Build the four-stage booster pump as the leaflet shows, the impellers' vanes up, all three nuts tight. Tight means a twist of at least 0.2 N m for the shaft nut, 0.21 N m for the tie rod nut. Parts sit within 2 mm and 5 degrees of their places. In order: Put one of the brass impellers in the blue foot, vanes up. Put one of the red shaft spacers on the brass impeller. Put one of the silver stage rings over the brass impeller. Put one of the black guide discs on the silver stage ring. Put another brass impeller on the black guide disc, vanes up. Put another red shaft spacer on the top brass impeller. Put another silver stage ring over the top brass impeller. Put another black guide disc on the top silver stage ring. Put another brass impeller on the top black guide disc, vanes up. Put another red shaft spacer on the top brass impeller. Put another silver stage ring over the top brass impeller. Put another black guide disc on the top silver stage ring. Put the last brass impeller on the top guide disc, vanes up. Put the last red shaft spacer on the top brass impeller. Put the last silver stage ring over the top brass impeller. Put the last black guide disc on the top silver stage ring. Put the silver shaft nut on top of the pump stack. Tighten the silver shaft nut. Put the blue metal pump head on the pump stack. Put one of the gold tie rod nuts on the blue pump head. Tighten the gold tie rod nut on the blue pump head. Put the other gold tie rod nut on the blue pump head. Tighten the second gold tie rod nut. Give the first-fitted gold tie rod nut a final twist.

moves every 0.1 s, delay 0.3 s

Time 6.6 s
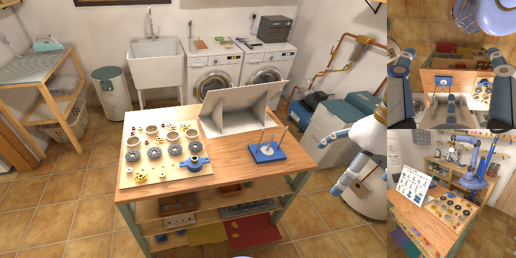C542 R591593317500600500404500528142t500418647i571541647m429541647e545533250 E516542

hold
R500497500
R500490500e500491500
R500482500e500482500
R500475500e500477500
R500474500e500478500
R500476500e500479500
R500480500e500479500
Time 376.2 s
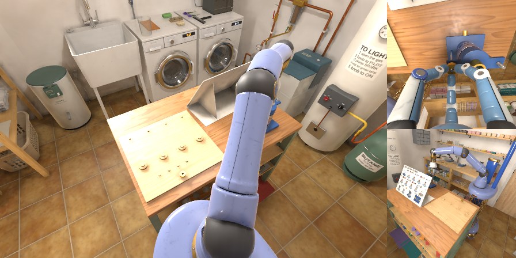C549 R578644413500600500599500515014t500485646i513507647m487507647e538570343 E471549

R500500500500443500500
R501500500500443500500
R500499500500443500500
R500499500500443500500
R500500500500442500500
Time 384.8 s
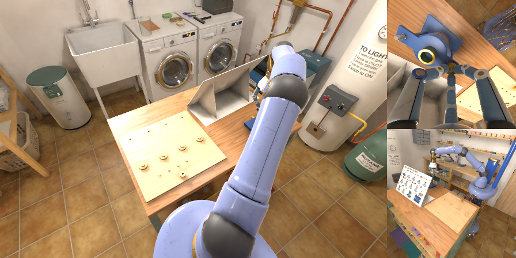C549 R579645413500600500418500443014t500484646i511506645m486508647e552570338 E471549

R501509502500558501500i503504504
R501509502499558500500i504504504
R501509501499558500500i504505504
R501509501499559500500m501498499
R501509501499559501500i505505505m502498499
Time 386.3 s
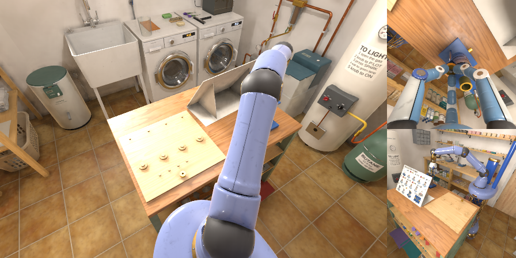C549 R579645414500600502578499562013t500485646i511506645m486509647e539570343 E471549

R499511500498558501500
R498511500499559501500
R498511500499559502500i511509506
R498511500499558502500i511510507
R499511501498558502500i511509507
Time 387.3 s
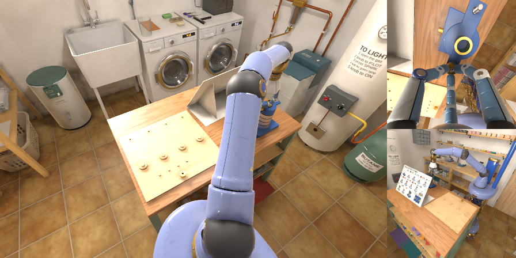C549 R579644413501600501516501401013t500485646i512506646m486506647e530574348 E471549

R500502499500457501500i511509504m498503501
R501503499500445500500
R501500501500442500500i496496497
R500499500500442500500i491492495m498502501
R500499500501443500500i491493495m499501501
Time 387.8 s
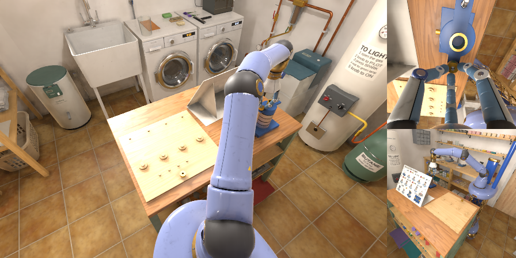C549 R578644413500600500536500407020t500485646i522515652m489506646e532573347 E471549

R500500500501443500500i495496497
R500500500500443500500
R500500500500443500500
R500500500500442500500
R500500499500442500500
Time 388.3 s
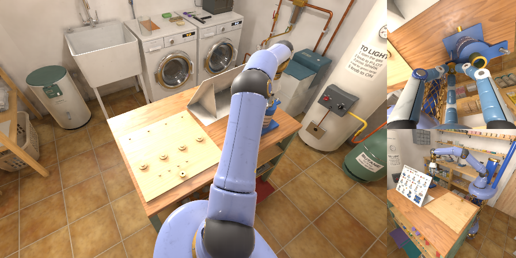C549 R578644413500600500599500484014t500485647i514508647m487507647e536571345 E471549

R501500500501443500500
R501500500501443500500
R500500500500443499500
R500500500500443499500
R500500500500443500500
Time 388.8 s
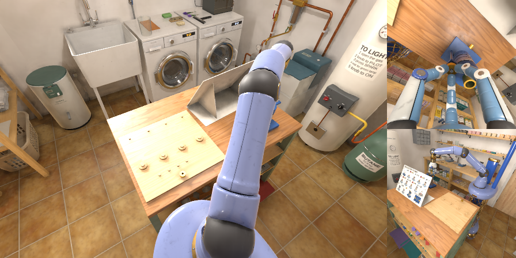C549 R579644413500600500571500570014t500485647i513508647m487507647e539570343 E471549

R501500499500443500500
R500500499500442500500
R500499500500442499500
R500499500500443499500
R500500500500443500500
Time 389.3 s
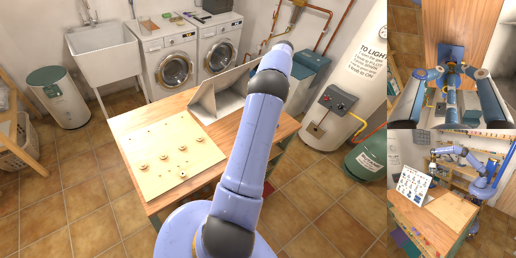C549 R579644413500600500465500594014t500485647i513508647m487507647e544569340 E471549

R500500499500443500500
R500500500500442500500
R500500500501442500500
R500500500501443500500
R500499499500447499500
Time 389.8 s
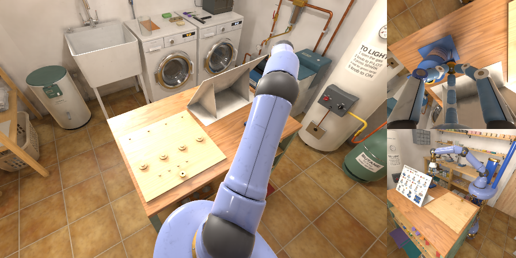C549 R578644413500600500402500517014t500485647i513508647m487508647e548569338 E471549

R500500499500466499500
R500500500500487500500
hold
R500500500500500500500
R500501500
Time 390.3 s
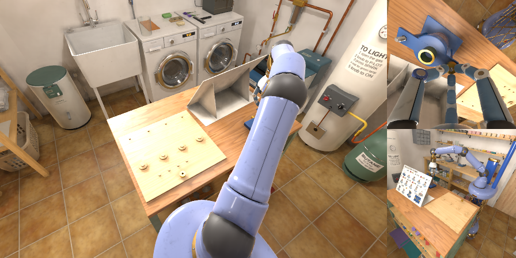C549 R578644413501600500420501439014t500485647i513508647m487508647e551569337 E471549

R500506500
R500511500500504500500
R500509500500523500500
R501509501500544501500
R501509501499556501500
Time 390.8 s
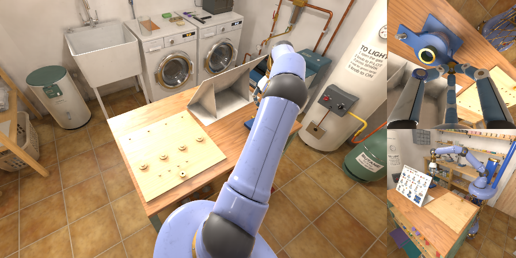C549 R578645413500600500420501439014t500485647i514507646m487507647e551569337 E471549

R500509500499559501500i499501501
R500509500499558500500t500499501
R500509500499558500500
R500509500499559501500i499501501
R500509500499559501500
